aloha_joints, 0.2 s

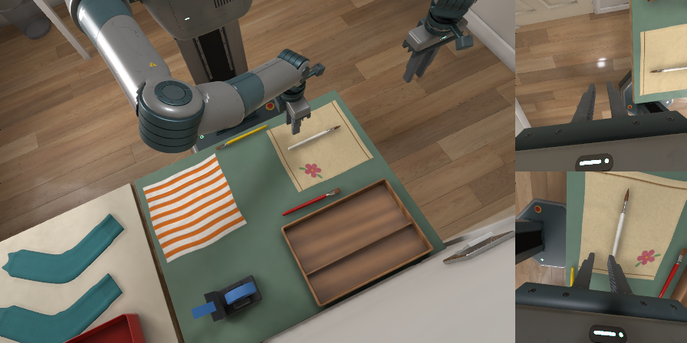R joints 94 -4 -118 112 -99 63 28, 392 103 852, 1 0 -100, 100 0 1, 30. L joints 100 77 -108 122 -93 82 -135, 460 442 959, 0 0 -100, 0 -100 0, 26. Torso joints 741. Base. Camera 841 -117 1702, -39 6 -92, 41 91 -11
[1.743, 1.348, -1.877, 2.130, -1.617, 1.430, -2.361, 0.20, 1.638, -0.075, -2.052, 1.963, -1.720, 1.099, 0.494, 0.23, 0.741, 0.000, 0.000, 0.000]

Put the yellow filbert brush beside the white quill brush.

[1.744, 1.347, -1.876, 2.130, -1.616, 1.432, -2.360, 0.20, 1.659, 0.031, -2.098, 2.174, -1.816, 1.093, 0.614, 0.24, 0.739, 0.000, 0.000, 0.000]
